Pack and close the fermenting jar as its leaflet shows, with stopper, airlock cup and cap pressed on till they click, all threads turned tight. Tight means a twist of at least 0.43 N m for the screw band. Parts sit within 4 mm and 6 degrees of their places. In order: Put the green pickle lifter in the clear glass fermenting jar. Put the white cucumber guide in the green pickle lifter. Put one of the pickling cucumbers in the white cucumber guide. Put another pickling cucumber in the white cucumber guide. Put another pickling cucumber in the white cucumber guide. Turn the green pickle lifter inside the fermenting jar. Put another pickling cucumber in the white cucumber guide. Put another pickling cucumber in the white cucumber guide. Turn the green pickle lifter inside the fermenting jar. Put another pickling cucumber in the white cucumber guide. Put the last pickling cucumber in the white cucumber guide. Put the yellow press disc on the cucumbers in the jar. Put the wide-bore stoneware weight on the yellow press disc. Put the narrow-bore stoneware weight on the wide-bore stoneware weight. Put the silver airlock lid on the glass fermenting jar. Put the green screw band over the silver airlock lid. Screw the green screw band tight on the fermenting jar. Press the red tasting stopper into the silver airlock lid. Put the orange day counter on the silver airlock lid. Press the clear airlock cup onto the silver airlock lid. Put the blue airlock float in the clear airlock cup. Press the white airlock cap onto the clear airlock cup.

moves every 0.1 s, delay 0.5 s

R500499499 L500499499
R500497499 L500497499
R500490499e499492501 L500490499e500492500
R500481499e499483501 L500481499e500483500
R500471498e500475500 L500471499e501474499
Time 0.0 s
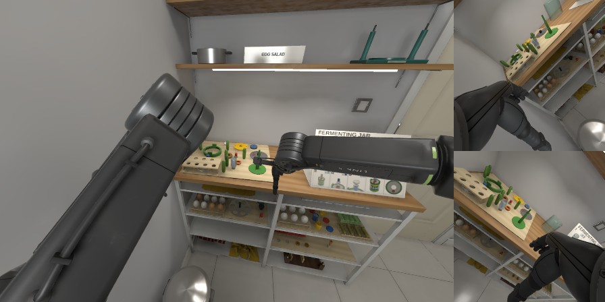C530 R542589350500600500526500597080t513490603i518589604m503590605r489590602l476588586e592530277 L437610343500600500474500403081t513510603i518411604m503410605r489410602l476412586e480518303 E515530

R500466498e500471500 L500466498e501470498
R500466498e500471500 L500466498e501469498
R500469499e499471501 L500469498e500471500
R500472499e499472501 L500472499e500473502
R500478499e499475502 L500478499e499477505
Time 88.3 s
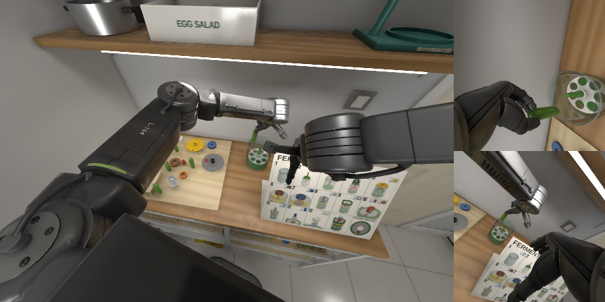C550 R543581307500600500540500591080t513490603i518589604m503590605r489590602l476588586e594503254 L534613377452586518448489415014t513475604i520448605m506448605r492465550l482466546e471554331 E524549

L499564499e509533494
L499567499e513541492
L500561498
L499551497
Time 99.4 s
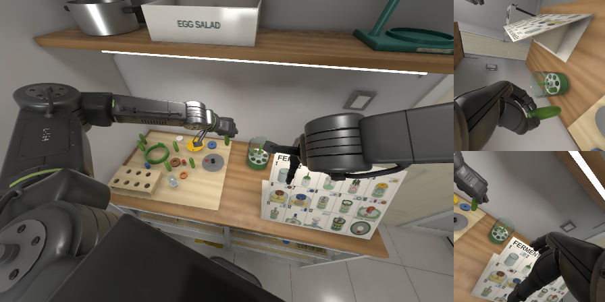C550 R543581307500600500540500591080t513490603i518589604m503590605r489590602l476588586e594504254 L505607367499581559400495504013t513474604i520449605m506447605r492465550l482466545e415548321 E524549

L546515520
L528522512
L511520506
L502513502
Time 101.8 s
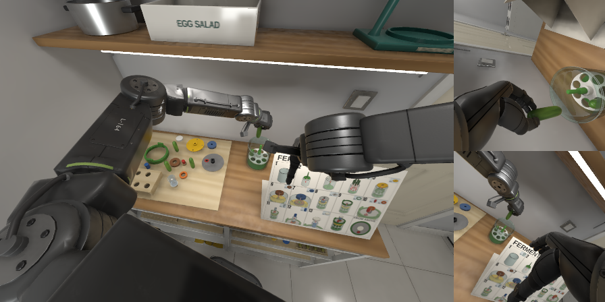C550 R543581307500600500540500591080t513490603i518589604m503590605r489590602l476588586e594503253 L538613382498581559400496502013t513474604i520450605m505447605r492466552l482466547e450551332 E524549

L500533498497509500500e508522500
L500546498e511530499
L500557498e515536498
L500562498e517540496
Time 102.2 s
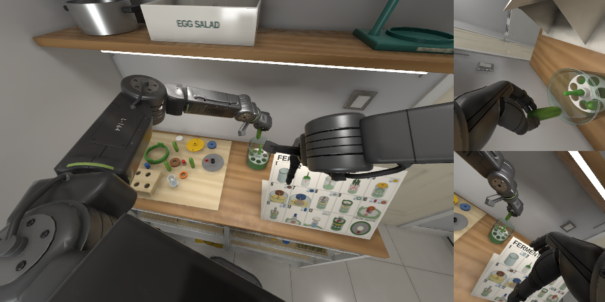C550 R543581307500600500540500591080t513490603i518589604m503590605r489590602l476588586e594503254 L538615382503583555401496512013t513474604i520450605m505447605r492466551l482466547e450551332 E524549

L500558498e516539494
L500549498e514535493
L499538498e512529494
L499527497
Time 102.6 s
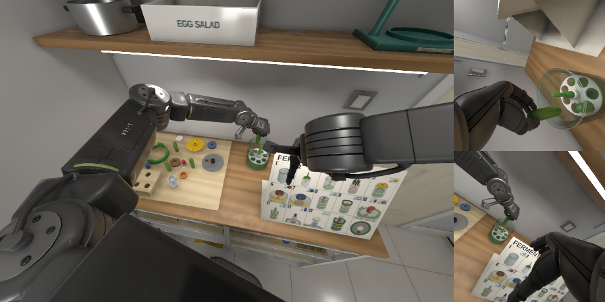C550 R543581307500600500540500591080t513490603i518589604m503590605r489590602l476588586e594503254 L539627382507585552402497519013t513474604i520450605m505447605r492466551l482466547e453559332 E524549

L499517498
L499509498
hold
hold
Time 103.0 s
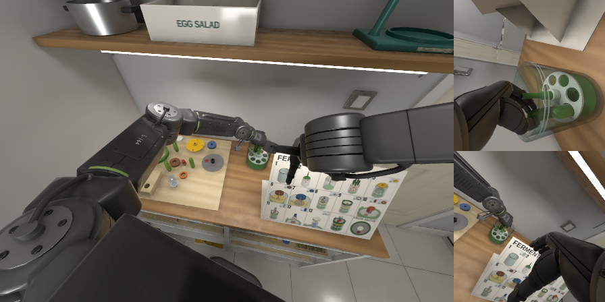C550 R543581307500600500540500591080t513490603i518589604m503590605r489590602l476588586e594503253 L539642382508585552402497520013t513474604i520450605m505447605r492466551l482466547e456568331 E524549

hold
hold
Lt500498500i500501500m500502500
Lt501500500i501500500m500501500
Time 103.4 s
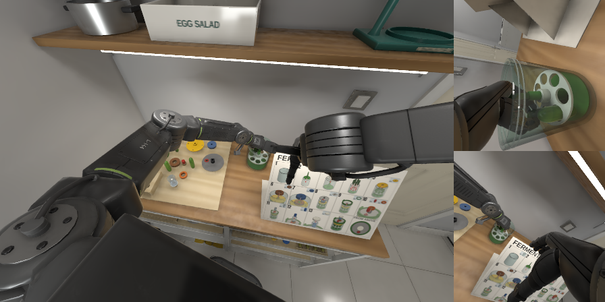C550 R543581307500600500540500591080t513490603i518589604m503590605r489590602l476588586e593503254 L539648382508585552402497519013t513474604i520450605m505447605r492466551l482466547e458573330 E524549

Lt500501500i500499500m500499500
Lt500502500i500498500m500498500
Lt500502500i499497500m500497500
Lt500502500i500497500m500497500
Lt500501500
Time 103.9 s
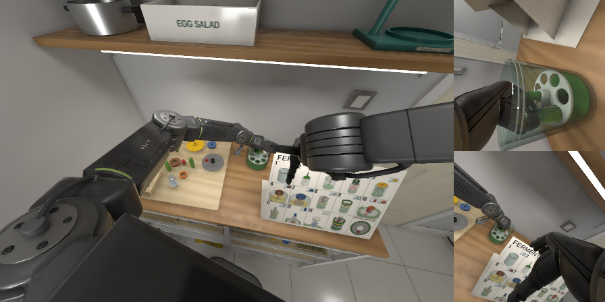C550 R543581307500600500540500591080t513490603i518589604m503590605r489590602l476588586e594504254 L539648382508585552402497519014t513475604i520450605m505447606r492466551l482466547e458573330 E524549

hold
hold
hold
L499494498
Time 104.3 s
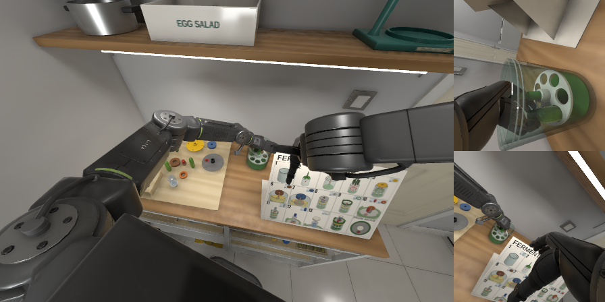C550 R543581307500600500540500591080t513490603i518589604m503590605r489590602l476588586e594503254 L539648382508585552402497519019t513477604i520447605m505444606r492466551l482466547e458573330 E524549

L499482498
L499467498
L500451498
L499446498e488466506
L500450497i500499500e490468504
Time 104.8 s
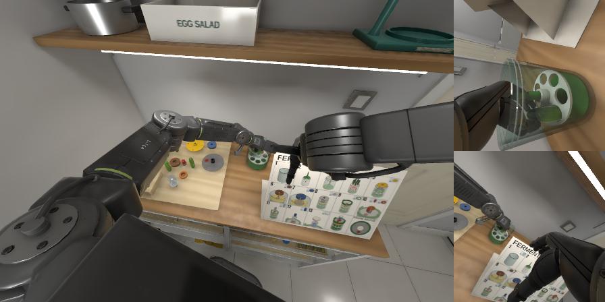C550 R543581307500600500540500591080t513490603i518589604m503590605r489590602l476588586e594503254 L539648382508585552402497520020t513477604i520446605m505443606r492466551l482466547e458573330 E524549

L499463498i500498500r500500502l500500501
L500478498
Lr500500503
Ll500500501
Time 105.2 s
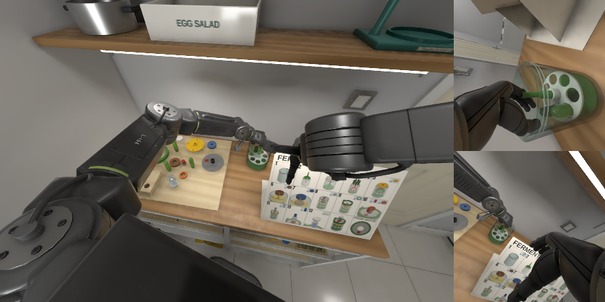C550 R543581307500600500540500591080t513490603i518589604m503590605r489590602l476588586e594503253 L539636382508585553402497520020t513477604i520446605m505443606r492466551l482466547e455565331 E524549

Lr500500502l500500501
hold
Ll500500501
hold
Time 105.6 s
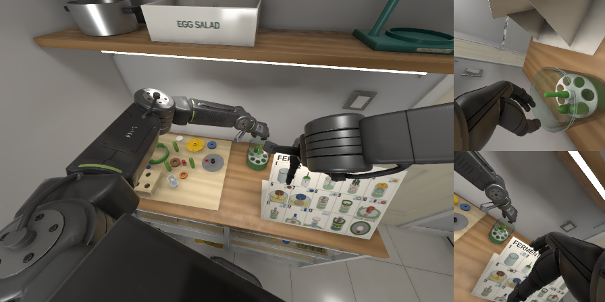C550 R543582307500600500540500591080t513490603i518589604m503590605r489590602l476588586e594504254 L538628382508585553402497520021t513477604i520444605m505443606r492466553l482466548e453559332 E524549

L500499498l500501501
hold
L501499497
hold
hold
L500499498
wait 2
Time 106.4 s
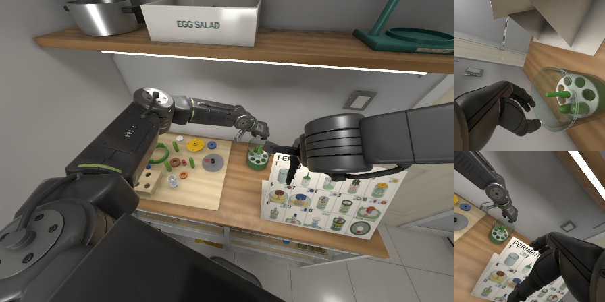C550 R543582307500600500540500591080t513490603i518589604m503590605r489590602l476588586e594504254 L538627382508585552402497520022t513478604i520444605m505443606r492466555l482467550e453559332 E524549

L487496495500502500500t500503500i500497500m500498500
L473494492501504500500t500509500i500492500m500492500
L454490489502506500500i500492500
L441489486502508500500
L431489483502510500500
L427490482502511500500
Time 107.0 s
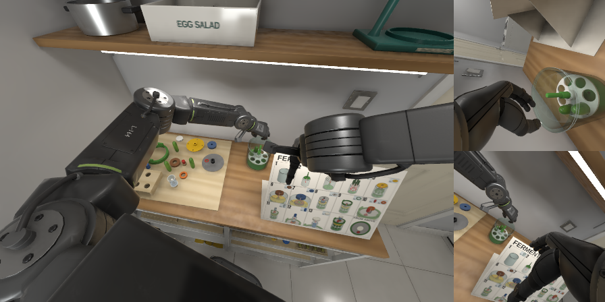C550 R543582307500600500540500591080t513490603i518589604m503590605r489590602l476588586e594504254 L539627381508585553402497520022t513478604i520444605m505443606r492466555l482467550e452559332 E524549

L426492482502511500500e430502473
L425494482502511500500
L426497482502511501500
L425500481502511501500
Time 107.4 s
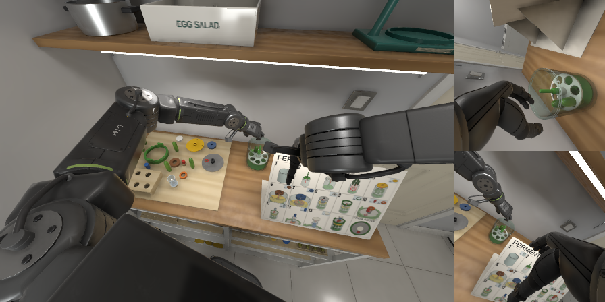C550 R543582307500600500540500591080t513490603i518589604m503590605r489590602l476588586e594504254 L526625379511584554403496526038t513486604i520436605m505435606r492466555l482467550e435557330 E524549

L425504482502511500500
L425508482502511500500
L426513483502511500500
L428518483503511500500
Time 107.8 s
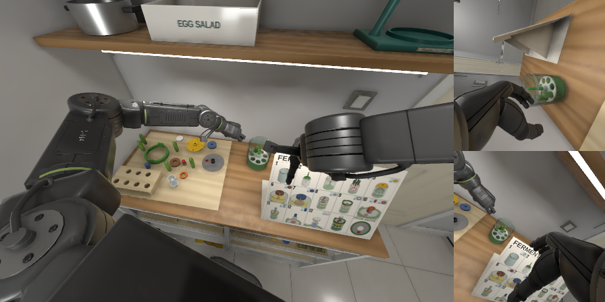C550 R543581307500600500540500592080t513490603i518589604m503590605r489590602l476588586e594504254 L506622374516582554406496535039t513486604i520435605m505435606r492466555l482467550e420557324 E524549

L432524484502510500500
L438529485502509500500
L455532489501507500500
L472532493
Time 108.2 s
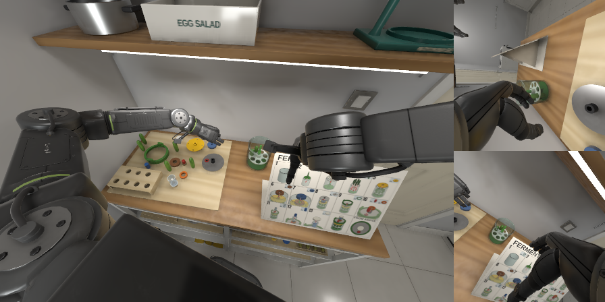C550 R543581307500600500540500591080t513490603i518589604m503590605r489590602l476588586e594503254 L481623369523581554412494547039t513486604i520435605m505435606r492466555l482467550e399560309 E524549

L487524496
hold
hold
hold
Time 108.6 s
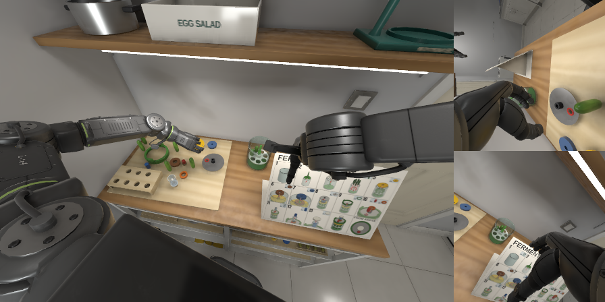C550 R543581307500600500540500591080t513490603i518589604m503590605r489590602l476588586e594504254 L463630365529580553416494555039t513486604i520435605m505435606r492466555l482467550e394560302 E524549

hold
hold
hold
hold
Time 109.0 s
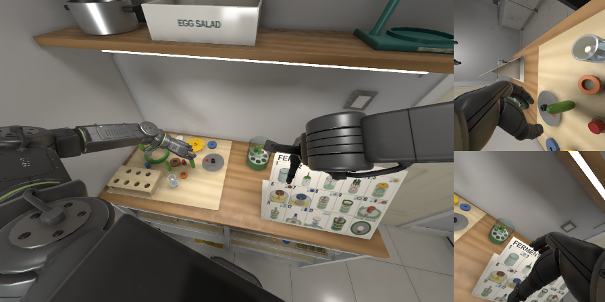C550 R543581307500600500540500591080t513490603i518589604m503590605r489590602l476588586e594504253 L456638363531579552419494558039t513486604i520435605m505435606r492466555l482467550e393562301 E524549

L501499499
L502499500
hold
hold
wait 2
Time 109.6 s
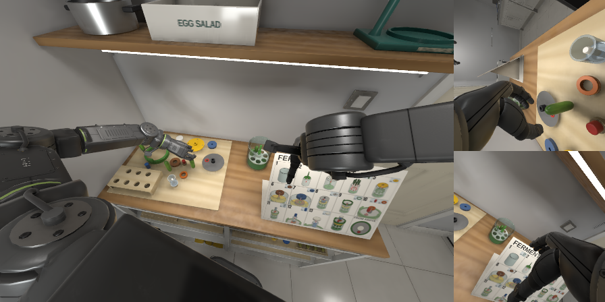C550 R543581307500600500540500591080t513490603i518589604m503590605r489590602l476588586e594504254 L456638363530580552419493558039t513486604i520435605m505435606r492466555l482467550e393562301 E524549

L501510498t500494500i500506500m500506500e504500505
L501521498t500488500i500511500m500512500e507506507
L501529498t500493500i500507500m500507500
L500530498t500494499i500502499m500503499r500500499l500500499
L501521498t500499500i500502500m500503500r500500501l501500500
L500512498t500497500i500504500m500504500
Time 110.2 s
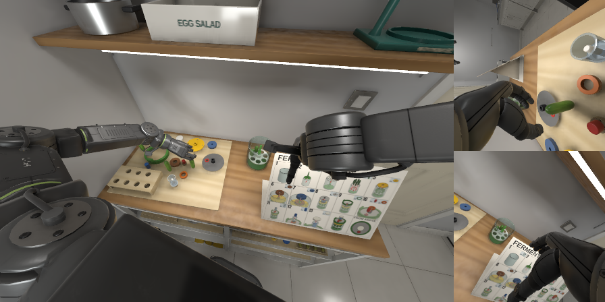C550 R543581307500600500540500591080t513490603i518589604m503590605r489590602l476588586e594504254 L456638363530580552419493558038t513486604i520435605m505435606r492466555l482467550e394562301 E524549

Li500504500r500500501l500500501
Lt500499500i500501500
Lt500495498i499502499m500503498r500500498l500500499
Lm500502499l500500498
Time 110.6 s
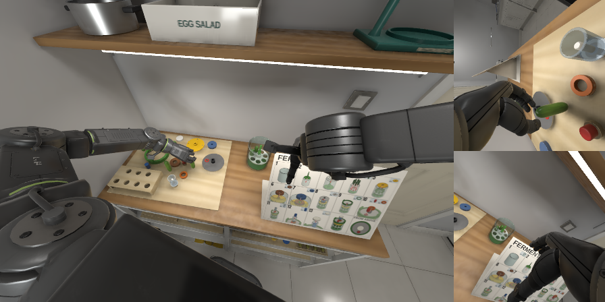C550 R543581307500600500540500591080t513490603i518589604m503590605r489590602l476588586e594504254 L456646363531580552419494558021t513478604i520443605m505444605r492466555l482467550e396565303 E524549

Lt501494499i499503499m500503499r500500497
Ll501500498
L501496499r500500498l501500498
L501485499r500500498
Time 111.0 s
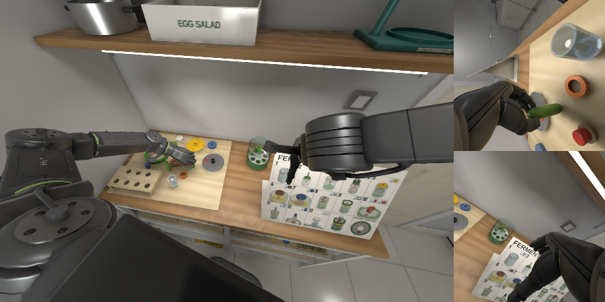C550 R543581307500600500540500591080t513490603i518589604m503590605r489590602l476588586e594504254 L456649363531580552419493558017t513476604i520446605m505448605r492466556l482467550e397566304 E524549

L502471499r500500498l500500498e492492492
L507456500
L515445502
L530443505t500496499r499499499l500499499
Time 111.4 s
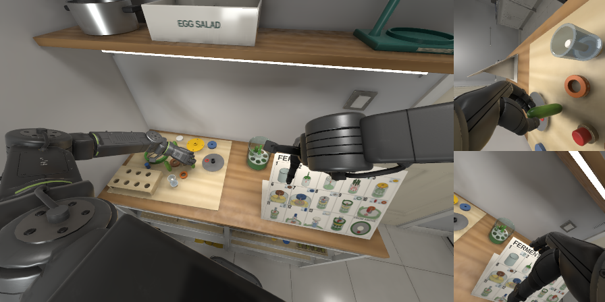C550 R543581307500600500540500591080t513490603i518589604m503590605r489590602l476588586e594504254 L456649363530580552419493558015t513475604i519446605m505449605r492466553l482467548e397566304 E524549

L545446508
L556452510499501499500
L562455511
L565459512
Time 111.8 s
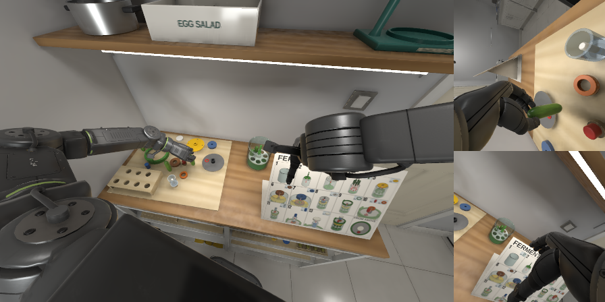C550 R543581307500600500540500591080t513490603i518589604m503590605r489590602l476588586e594504254 L458639363530580552419493558015t513475604i519446605m505449605r492466551l482467546e394563301 E524549

L568462512
L570467512500501499500e540499536
L572471512e545495537
L573475512500501499500
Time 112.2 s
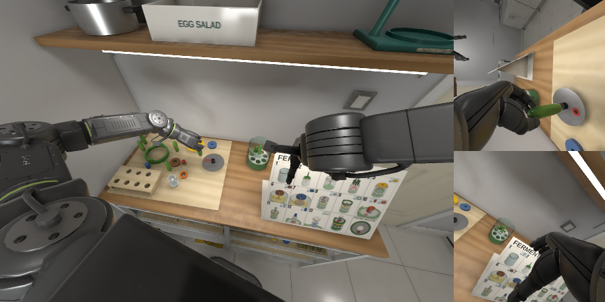C550 R543581307500600500540500591080t513490603i518589604m503590605r489590602l476588586e594504254 L470625366531580552419494558015t513475604i519446605m505449605r491465550l482466545e395561304 E524549

L574479512
L575482513499501499500
L575486513
L576490513
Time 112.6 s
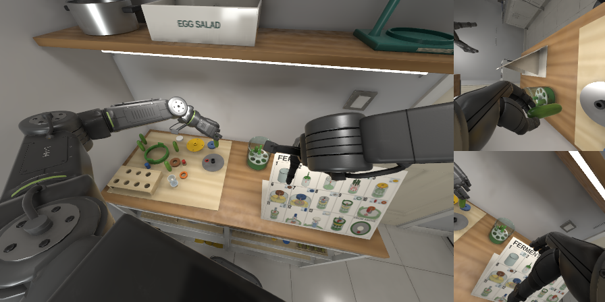C550 R543581307500600500540500591080t513490603i518589604m503590605r489590602l476588586e594504254 L490614370532580551419495559015t513475604i519446605m505449605r491465550l482466545e404562313 E524549

L576493513e574500521
L574499512500500499500e575503515
L568505511e574505510
L551515507
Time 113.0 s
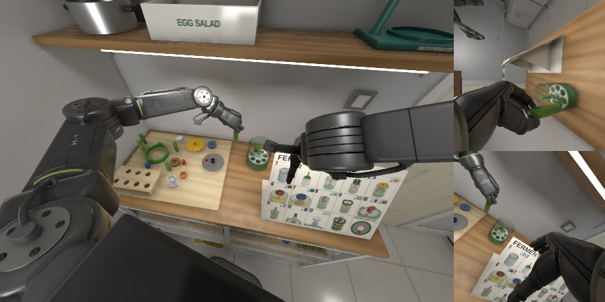C550 R543581307500600500540500591080t513490603i518589604m503590605r489590602l476588586e594503253 L513607375533581549420496560015t513475604i519446605m505449605r491465550l482466545e420560324 E524549

L531522503
L514520500t499495499i500503500
hold
hold
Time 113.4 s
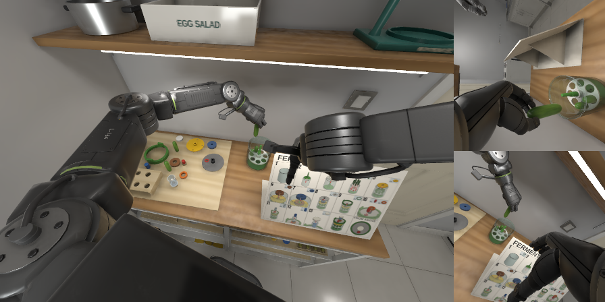C550 R543581307500600500540500591080t513490603i518589604m503590605r489590602l476588586e594503254 L538606380533581548420497560015t513475604i519446605m505449605r491465550l482466545e447561332 E524549

L499501499500500500500
hold
hold
Lt501495499m500503499
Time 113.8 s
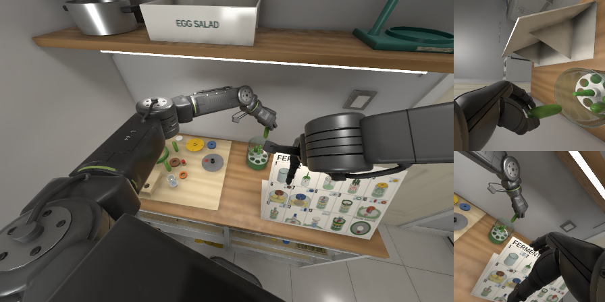C550 R543581307500600500540500591080t513490603i518589604m503590605r489590602l476588586e593503253 L546612381533581548420497560015t512475604i520446605m505449605r491465550l482466545e455564332 E524549

Li500502499
Lt501496499l500500501
Lm500502499
L498499498t501495499
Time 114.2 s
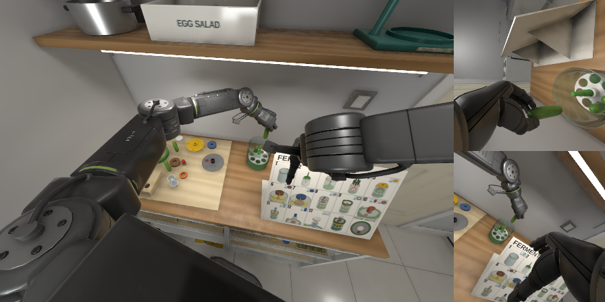C550 R543581307500600500540500591080t513490603i518589604m503590605r489590602l476588586e594503253 L546613381534581548420497560014t512475604i520447606m505449605r491465550l482466545e456565332 E524549

Li500503500m500503499
Lt501494498
Ll501500499
Lt501495499
